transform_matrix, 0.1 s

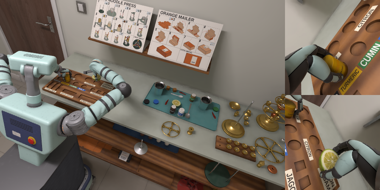R 605 -51 136, 0 0 -100, 87 50 0, 52, tips 13 7 105, 18 72 105, 4 71 105. L 581 205 49, 0 0 -100, -98 19 0, 37, tips 13 -13 105, 18 -63 106, 3 -63 106. Base. Camera -326 -670 1056, 69 18 -70, 34 -94 9
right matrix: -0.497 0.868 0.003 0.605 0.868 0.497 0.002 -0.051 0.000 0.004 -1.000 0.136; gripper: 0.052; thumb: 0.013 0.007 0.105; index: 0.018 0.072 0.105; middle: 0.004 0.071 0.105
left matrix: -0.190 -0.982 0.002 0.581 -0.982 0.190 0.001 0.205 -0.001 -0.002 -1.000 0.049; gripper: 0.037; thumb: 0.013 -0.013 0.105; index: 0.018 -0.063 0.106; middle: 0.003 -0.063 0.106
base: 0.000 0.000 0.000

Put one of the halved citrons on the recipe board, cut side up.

right matrix: -0.497 0.868 0.004 0.605 0.868 0.497 0.002 -0.051 0.000 0.004 -1.000 0.137; gripper: 0.037; thumb: 0.014 0.018 0.105; index: 0.018 0.064 0.105; middle: 0.005 0.066 0.105
left matrix: -0.190 -0.982 0.003 0.581 -0.982 0.190 0.001 0.205 -0.001 -0.003 -1.000 0.049; gripper: 0.048; thumb: 0.013 -0.005 0.105; index: 0.018 -0.071 0.106; middle: 0.003 -0.072 0.106
